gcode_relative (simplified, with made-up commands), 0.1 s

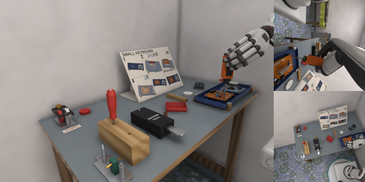R 412 -30 206, 64 44 -63, -55 84 2, 36, tips 12 33 177, 30 88 176, 6 93 176, -17 93 172, -39 99 155. Camera 55 762 364, 77 -55 -33, -59 -80 -4

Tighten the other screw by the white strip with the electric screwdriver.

G91 G1 X0.0 Y0.4 Z2.9 A0.0 B0.0 C1.5 S21.4
